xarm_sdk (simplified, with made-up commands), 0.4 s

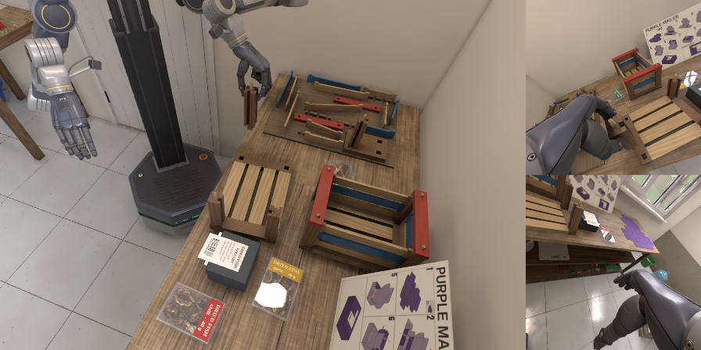R 357 -235 193, 0 0 -100, 100 0 0, 96, tips 15 -12 123, 21 106 124, 4 106 125, -13 107 122, -28 104 102. L 451 231 295, 20 -16 -97, -63 -78 0, 28, tips 15 -24 124, 24 -67 125, 7 -67 125, -11 -43 56, -22 -42 51. Base. Camera 1102 -83 826, -54 31 -78, 43 90 6
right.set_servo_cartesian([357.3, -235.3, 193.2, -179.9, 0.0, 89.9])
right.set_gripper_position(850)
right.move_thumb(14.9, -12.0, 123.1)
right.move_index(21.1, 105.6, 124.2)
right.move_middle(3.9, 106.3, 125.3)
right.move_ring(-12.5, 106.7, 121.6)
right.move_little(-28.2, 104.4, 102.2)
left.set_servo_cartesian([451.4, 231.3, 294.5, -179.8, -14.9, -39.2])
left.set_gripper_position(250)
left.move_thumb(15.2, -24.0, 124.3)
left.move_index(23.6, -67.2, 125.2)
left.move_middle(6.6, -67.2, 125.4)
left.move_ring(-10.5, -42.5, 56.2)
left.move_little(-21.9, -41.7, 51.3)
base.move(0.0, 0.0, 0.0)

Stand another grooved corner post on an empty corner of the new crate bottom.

right.set_servo_cartesian([357.1, -235.1, 193.4, -179.9, 0.0, 89.9])
left.set_servo_cartesian([447.7, 204.7, 235.1, -179.9, -14.9, -38.7])
left.set_gripper_position(120)
left.move_thumb(18.0, -52.0, 115.2)
left.move_index(21.9, -54.7, 121.8)
left.move_middle(5.4, -52.8, 120.2)
left.move_ring(-10.8, -42.8, 55.8)
left.move_little(-21.2, -40.9, 52.0)
base.move(0.0, -0.1, 0.0)
